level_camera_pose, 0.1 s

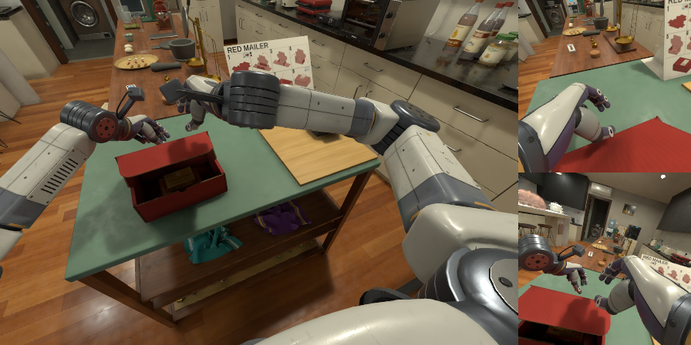R -157 249 408, -55 80 24, -28 -45 85, 31, tips 15 24 124, 24 69 126, 6 70 126, -10 41 66, -21 39 60. L -286 396 514, 46 85 23, 45 0 -89, 36, tips 13 -20 125, 24 -70 125, 6 -70 125, -10 -40 66, -22 -39 59. Base. Camera 1287, 0 72 69, 100 0 0
R461562352445580524472455585031t500500500i500500500m500500500r500500500l500500500 L428599378546585523545500411036t500500500i500500500m500500500r500500500l500500500 B500500500

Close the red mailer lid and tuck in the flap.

R452563349450580533466447578030i500501500 L426603381547585524545500411032t502496500r500500499l500500499
